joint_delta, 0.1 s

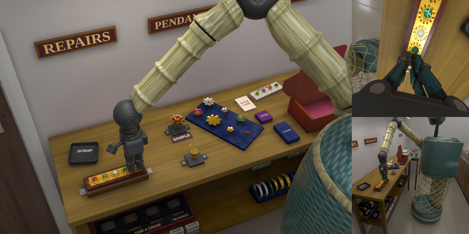R joints 128 -5 44 97 136 49 2, 667 181 62, 0 -1 -100, 91 -42 0, 11. Torso joints 600. Base. Camera -14 701 1095, 49 -52 -70, -73 -68 -1

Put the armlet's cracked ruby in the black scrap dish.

R501501502501502501500489 B500500500
